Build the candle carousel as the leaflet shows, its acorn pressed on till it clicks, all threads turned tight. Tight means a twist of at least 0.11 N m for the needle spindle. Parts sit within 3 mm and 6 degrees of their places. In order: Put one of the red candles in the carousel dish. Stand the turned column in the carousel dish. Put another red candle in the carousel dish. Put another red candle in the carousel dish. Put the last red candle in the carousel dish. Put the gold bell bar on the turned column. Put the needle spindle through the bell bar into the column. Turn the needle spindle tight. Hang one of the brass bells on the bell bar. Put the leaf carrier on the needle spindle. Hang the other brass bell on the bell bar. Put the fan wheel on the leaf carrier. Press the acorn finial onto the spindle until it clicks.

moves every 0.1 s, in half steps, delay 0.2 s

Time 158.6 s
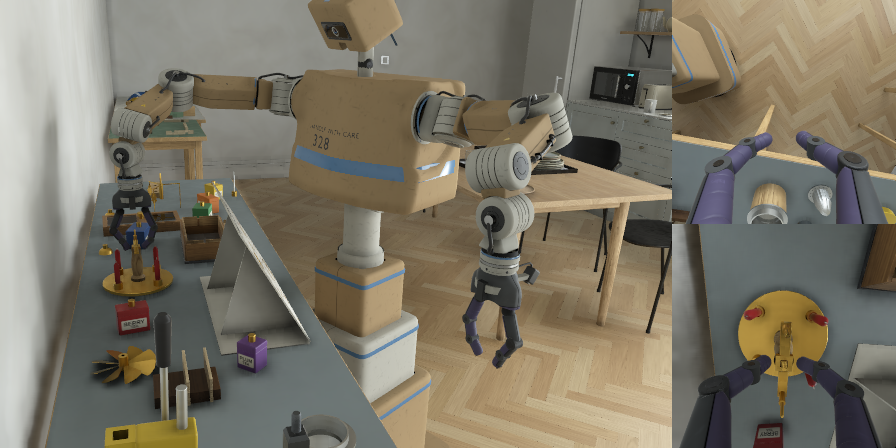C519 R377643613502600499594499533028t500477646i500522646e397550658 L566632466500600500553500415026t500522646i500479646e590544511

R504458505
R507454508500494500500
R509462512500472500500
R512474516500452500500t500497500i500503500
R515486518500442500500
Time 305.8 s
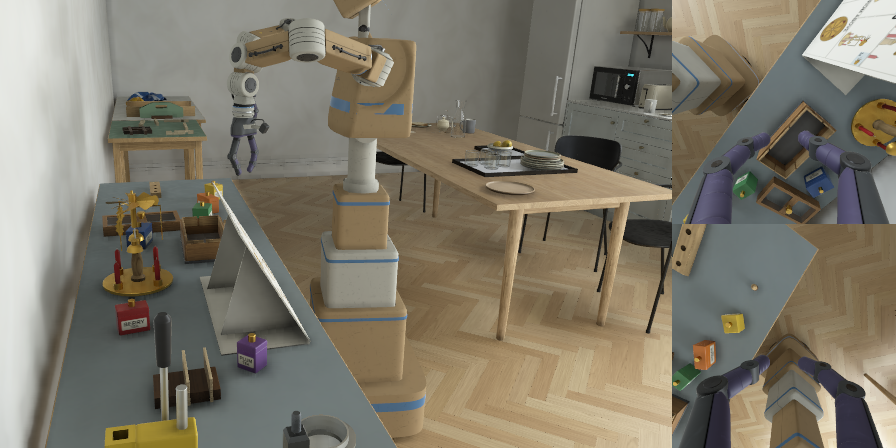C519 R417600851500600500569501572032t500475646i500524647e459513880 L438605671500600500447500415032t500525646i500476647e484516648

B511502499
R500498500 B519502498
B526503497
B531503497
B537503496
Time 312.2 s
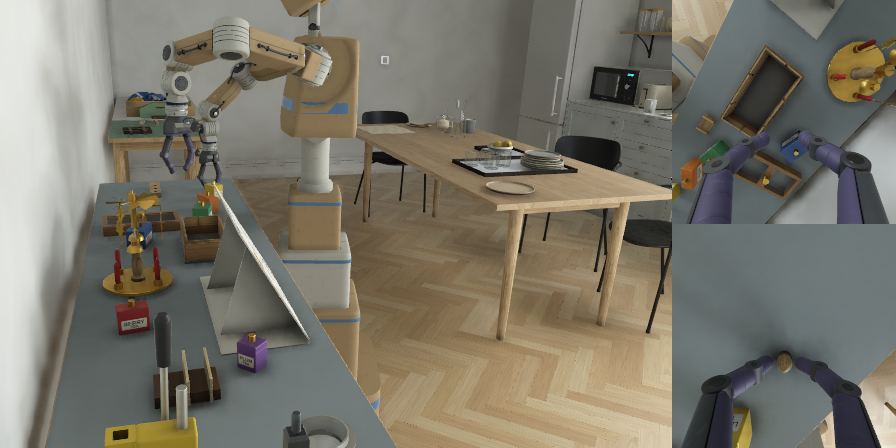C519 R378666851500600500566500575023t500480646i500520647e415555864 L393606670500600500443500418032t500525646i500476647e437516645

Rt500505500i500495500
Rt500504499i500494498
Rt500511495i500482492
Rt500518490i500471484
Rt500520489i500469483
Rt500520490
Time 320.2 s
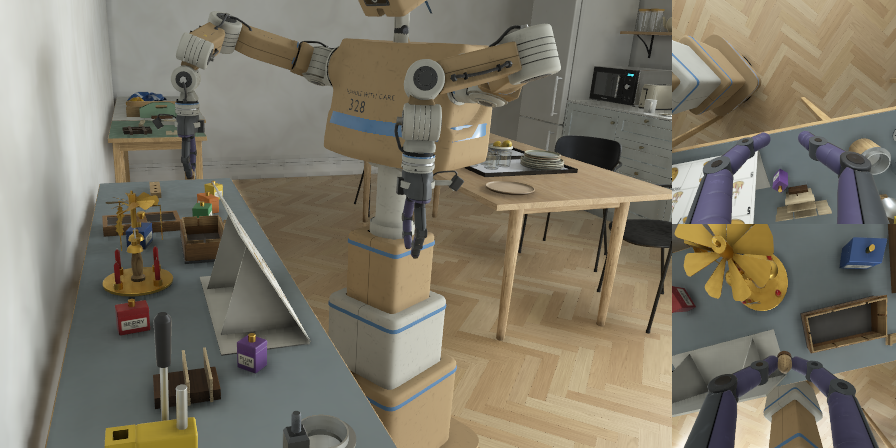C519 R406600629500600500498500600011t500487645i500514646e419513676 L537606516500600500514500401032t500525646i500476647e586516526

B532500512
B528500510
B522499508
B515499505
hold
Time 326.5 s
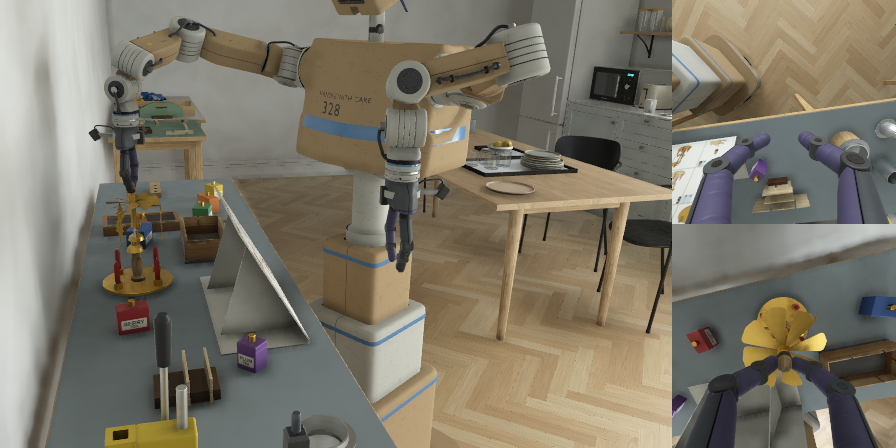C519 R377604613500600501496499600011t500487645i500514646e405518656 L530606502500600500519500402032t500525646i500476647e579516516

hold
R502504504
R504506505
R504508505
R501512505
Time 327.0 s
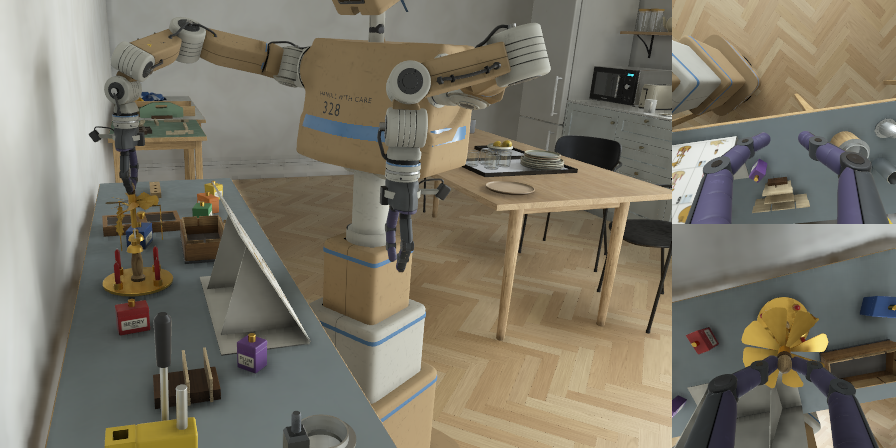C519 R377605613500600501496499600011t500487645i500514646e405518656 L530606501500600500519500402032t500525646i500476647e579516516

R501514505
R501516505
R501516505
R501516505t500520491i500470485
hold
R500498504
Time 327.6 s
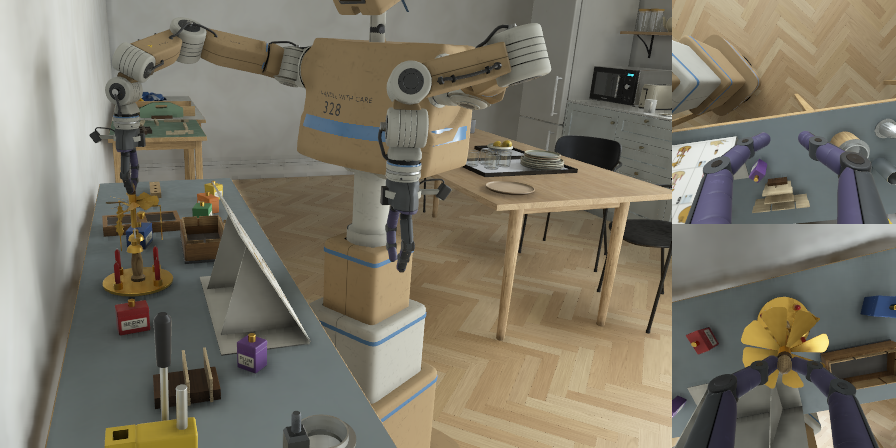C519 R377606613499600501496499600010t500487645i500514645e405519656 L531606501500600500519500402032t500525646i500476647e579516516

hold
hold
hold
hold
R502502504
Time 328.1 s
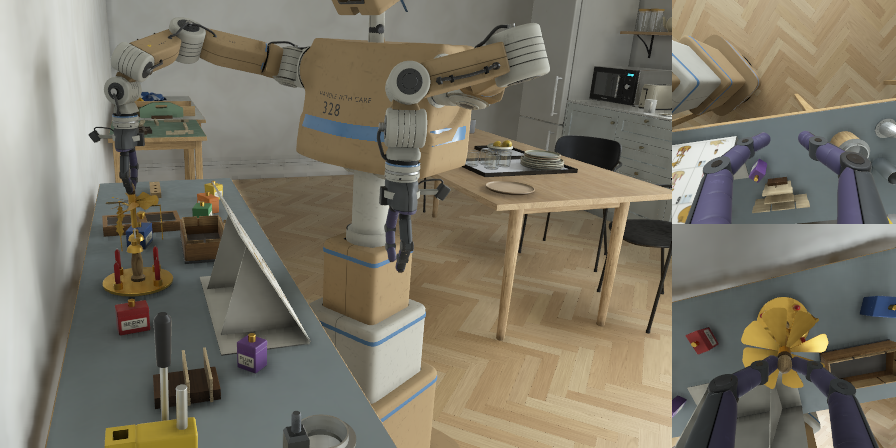C519 R377605613500600501496499600011t500487645i500514646e405518656 L530606501500600500519500402032t500525646i500476647e579516516

R502498504
hold
hold
hold
hold
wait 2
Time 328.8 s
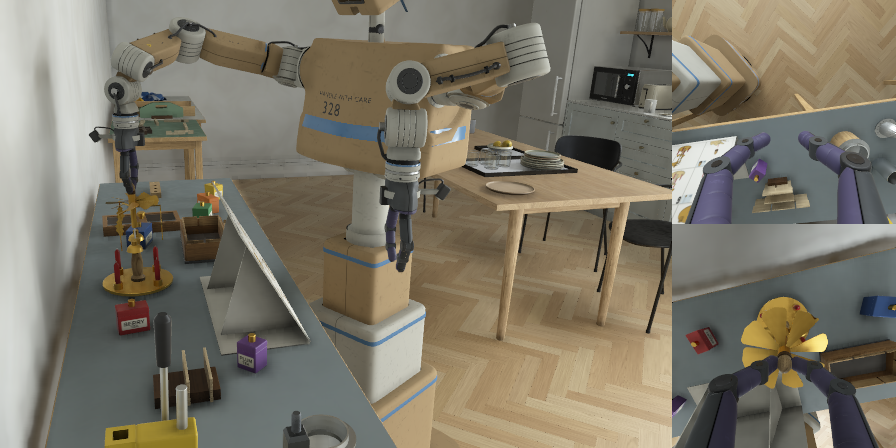C519 R377605613500600501496499600011t500487645i500514646e405518656 L530606501500600500519500402032t500525646i500476647e579516516

hold
Rt500514494i500478490
Rt500504499i500493498
Rt500499500i500501500
Rt500497500i500503500
Rt500495500i500505500
Rt500493500i500506500
hold
R503496502
R503492502i500501500
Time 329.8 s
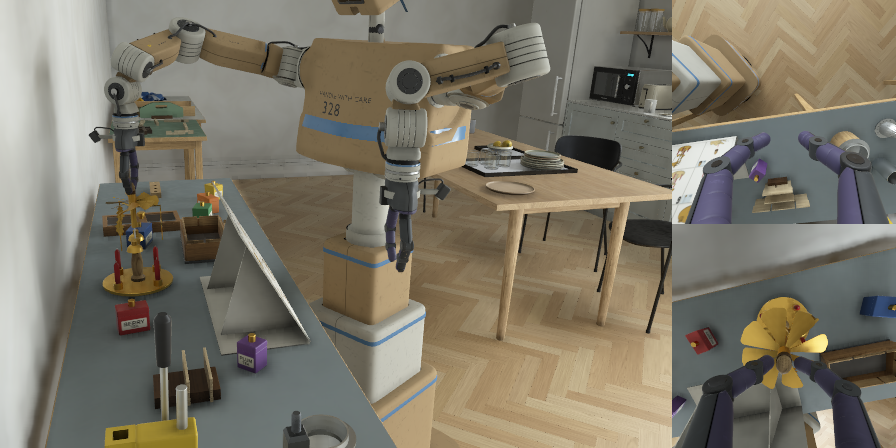C519 R377605613500600501496499600024t500479646i500520646e405518656 L530606501500600500519500402032t500525646i500476647e579516516

R502482504
R505470503
R515456507
R531448510t500498500i500502500
R556448516498500499500e502462534
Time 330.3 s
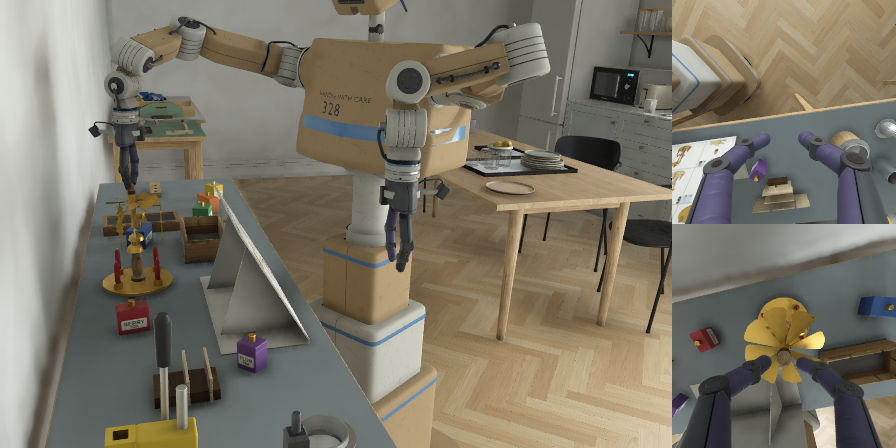C519 R378600613500600501496499600028t500477646i500522646e405515657 L530606501500600500519500402032t500525646i500476647e579516516

R580456519e503460542
R594466522e505462541
R599474523e508468533
R590482522e506478525
R575486520499500497500
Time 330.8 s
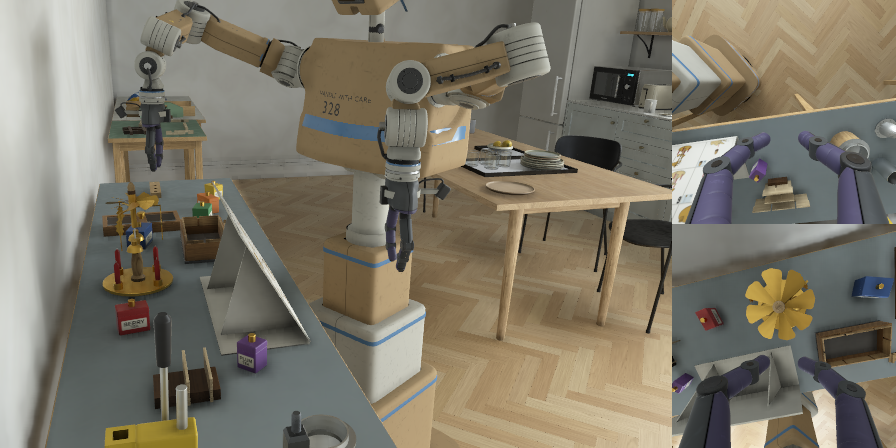C519 R397590617499600500496500600032t500476646i500524646e406505669 L530606502500600500519500402032t500525646i500476647e579516516

R557492514
R536496510
R518498504
hold
hold
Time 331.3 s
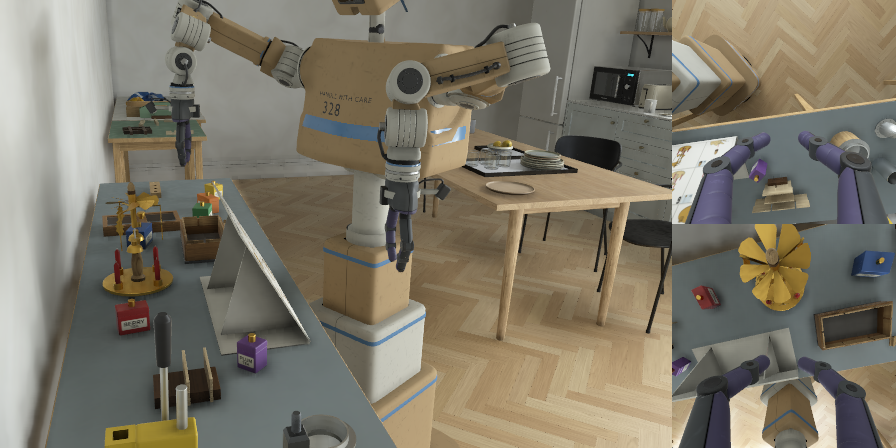C519 R410588620500600499496501600032t500476646i500524646e407503673 L530606501500600500519500402032t500525646i500476647e579516516

hold
R502498504
hold
hold
hold
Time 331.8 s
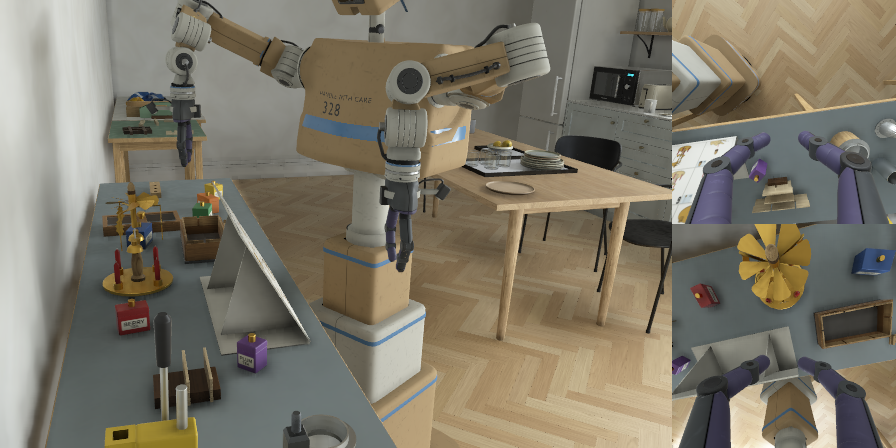C519 R410588620500600500496500600032t500476646i500524646e407504672 L530606502500600500519500402032t500525646i500476647e579516516

hold
hold
hold
hold
hold
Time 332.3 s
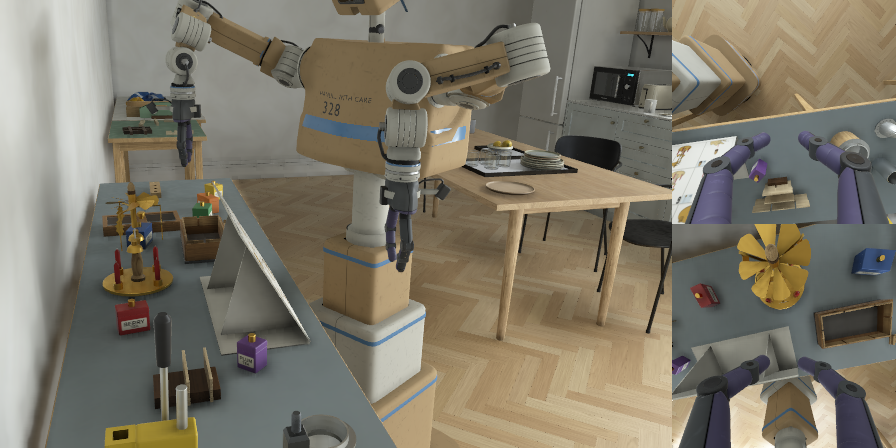C519 R410588620500600500496500600032t500476646i500524646e407504672 L530606501500600500519500402032t500525646i500476647e579516516

done
